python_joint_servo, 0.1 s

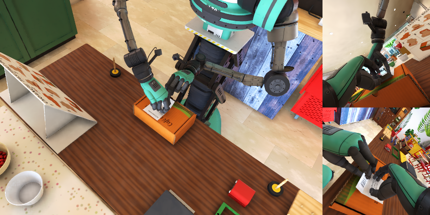R joints 89 25 -106 82 119 -43 -46, 475 40 975, -1 2 -100, 4 100 2, 29, tips 16 25 125, 23 69 126, 6 69 125, -10 40 66, -22 39 60. L joints 17 32 -71 118 113 78 -92, 421 41 991, 82 6 -57, -57 -3 -82, 13, tips 16 -33 125, 23 -61 125, 6 -61 125, -10 -40 66, -22 -39 60. Torso joints 360. Base. Camera 962 379 1750, -50 -34 -80, -63 78 6
right.servo_j([1.555, 0.430, -1.847, 1.424, 2.070, -0.746, -0.809])
right.gripper.move(0.029)
right.move_thumb(0.016, 0.025, 0.125)
right.move_index(0.023, 0.069, 0.126)
right.move_middle(0.006, 0.069, 0.125)
right.move_ring(-0.010, 0.040, 0.066)
right.move_little(-0.022, 0.039, 0.060)
left.servo_j([0.299, 0.559, -1.246, 2.064, 1.974, 1.355, -1.609])
left.gripper.move(0.013)
left.move_thumb(0.016, -0.033, 0.125)
left.move_index(0.023, -0.061, 0.125)
left.move_middle(0.006, -0.061, 0.125)
left.move_ring(-0.010, -0.040, 0.066)
left.move_little(-0.022, -0.039, 0.060)
torso.move(0.360)
base.move(0.000, 0.000, 0.000)

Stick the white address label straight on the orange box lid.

right.servo_j([1.535, 0.430, -1.844, 1.415, 2.074, -0.739, -0.831])
right.gripper.move(0.028)
right.move_thumb(0.012, 0.025, 0.125)
right.move_index(0.023, 0.068, 0.125)
right.move_middle(0.006, 0.069, 0.126)
right.move_ring(-0.011, 0.040, 0.066)
left.servo_j([0.298, 0.560, -1.245, 2.070, 1.977, 1.357, -1.614])
left.gripper.move(0.009)
left.move_thumb(0.015, -0.037, 0.124)
left.move_ring(-0.010, -0.041, 0.065)
left.move_little(-0.021, -0.039, 0.059)
